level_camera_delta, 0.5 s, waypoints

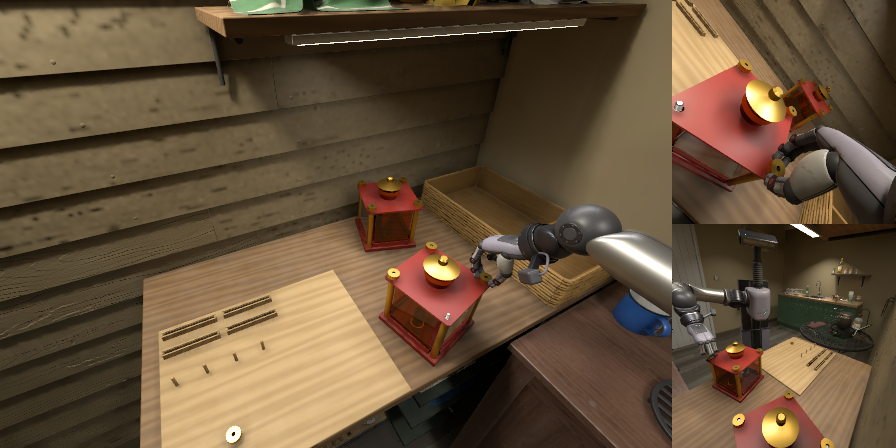R 287 436 397, 2 100 -2, -45 3 89, 16, tips 13 25 104, 20 53 105, 6 54 106, -8 34 52. Base. Camera 594, 0 61 79, 100 0 0

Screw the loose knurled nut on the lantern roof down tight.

R499499502502635499485t501510497i499496499m499491497r500500497 B500500500
